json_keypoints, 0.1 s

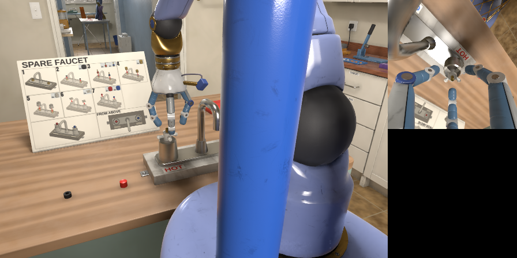R 474 70 985, 0 -1 -100, -28 96 -1, 57, tips 0 -37 147, 32 18 147, -31 18 147. Base. Camera -218 254 1290, 86 -31 -41, -34 -94 -1
{"arm": {"points": [473.8, 70.8, 1104.9, 485.1, 33.0, 985.2, 463.2, 107.0, 984.7], "thumb": [0.0, -36.7, 146.7], "index": [31.8, 18.3, 147.0], "middle": [-31.5, 18.3, 147.1]}, "base": [0.0, 0.0, 0.000]}

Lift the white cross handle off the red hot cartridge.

{"arm": {"points": [473.2, 70.8, 1103.8, 484.7, 33.0, 984.2, 462.9, 106.9, 983.5], "thumb": [0.0, -36.1, 146.7], "index": [31.6, 17.9, 147.0], "middle": [-31.5, 18.4, 147.0]}}
